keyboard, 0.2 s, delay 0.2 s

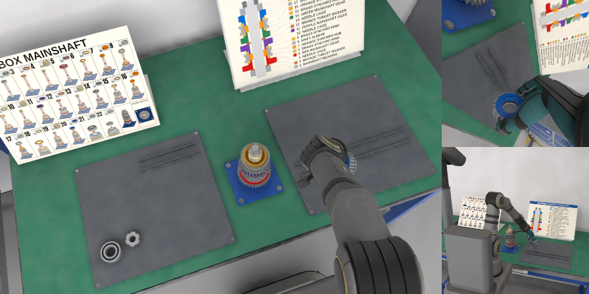R 258 872 348, 61 76 -23, -6 33 94, 41, tips 14 2 105, 12 73 105, 5 38 53. Base. Camera 983, -5 91 42, 100 5 0

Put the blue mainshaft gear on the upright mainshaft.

> a17 r17 w1 j8 x15 thumb -1 1 0
